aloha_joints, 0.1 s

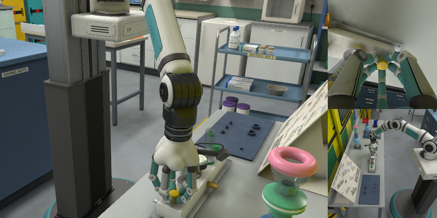R joints 46 73 61 0 46 86, 522 -485 57, 0 0 -100, -67 -74 0, 25, tips 0 -20 146, 20 -5 146, 12 17 147, -13 16 147, -19 -6 146. Torso joints 814. Base. Camera 720 -1065 515, -35 86 -38, 92 39 4
[0.809, 1.267, 1.067, -0.002, 0.804, 1.497, 0.16, 0.000, -0.020, 0.146, 0.020, -0.005, 0.146, 0.012, 0.017, 0.147, -0.013, 0.016, 0.147, -0.019, -0.006, 0.146, 0.814, 0.000, 0.000, 0.000]

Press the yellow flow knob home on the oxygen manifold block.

[0.809, 1.268, 1.066, -0.001, 0.805, 1.497, 0.22, 0.000, -0.024, 0.146, 0.024, -0.007, 0.146, 0.016, 0.022, 0.146, -0.015, 0.020, 0.146, -0.025, -0.008, 0.146, 0.814, 0.000, 0.000, 0.000]
